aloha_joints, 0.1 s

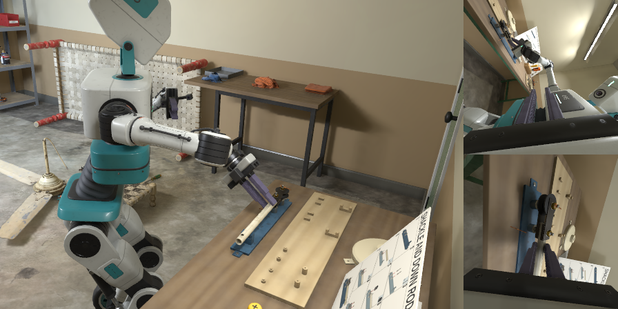R joints 91 37 -111 118 -144 101 34, 525 -263 57, 62 -49 -61, 48 -38 79, 21. L joints -24 33 36 139 -45 82 -146, 232 149 239, 5 -100 0, -1 0 100, 24. Torso joints 296. Base. Camera 168 -1369 701, 18 91 -38, 98 -17 6
[-0.412, 0.576, 0.629, 2.434, -0.783, 1.434, -2.543, 0.18, 1.583, 0.653, -1.945, 2.064, -2.507, 1.757, 0.588, 0.16, 0.296, 0.000, 0.000, 0.000]

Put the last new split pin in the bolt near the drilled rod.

[-0.414, 0.575, 0.629, 2.434, -0.784, 1.436, -2.545, 0.18, 1.600, 0.646, -1.976, 2.058, -2.493, 1.732, 0.608, 0.00, 0.297, 0.000, 0.000, 0.000]
